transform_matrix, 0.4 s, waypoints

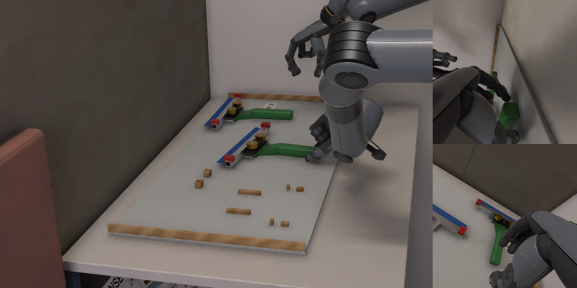R 579 -417 159, 0 1 -100, 98 -18 0, 40, tips 17 18 124, 26 75 124, 6 75 125, -13 40 67. L 522 -212 26, 69 -12 -71, -2 98 -18, 28, tips 14 -17 123, 26 -78 125, 6 -45 70, -13 -40 63. Camera 238 1329 650, 30 -88 -36, -95 -30 -5
right matrix: 0.176 0.984 0.004 0.579 0.984 -0.176 0.008 -0.417 0.009 0.003 -1.000 0.159; gripper: 0.040; thumb: 0.017 0.018 0.124; index: 0.026 0.075 0.124; middle: 0.006 0.075 0.125; ring: -0.013 0.040 0.067
left matrix: -0.725 -0.019 0.689 0.522 -0.141 0.983 -0.121 -0.212 -0.675 -0.185 -0.715 0.026; gripper: 0.028; thumb: 0.014 -0.017 0.123; index: 0.026 -0.078 0.125; middle: 0.006 -0.045 0.070; ring: -0.013 -0.040 0.063

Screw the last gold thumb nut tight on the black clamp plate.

right matrix: 0.176 0.984 0.004 0.579 0.984 -0.176 0.008 -0.417 0.009 0.002 -1.000 0.158; thumb: 0.017 0.019 0.124; middle: 0.006 0.074 0.125; ring: -0.013 0.040 0.066
left matrix: -0.728 -0.020 0.685 0.522 -0.133 0.985 -0.113 -0.211 -0.673 -0.173 -0.720 0.036; gripper: 0.032; thumb: 0.019 -0.012 0.124; index: 0.026 -0.078 0.124; middle: 0.006 -0.043 0.075; ring: -0.013 -0.040 0.067
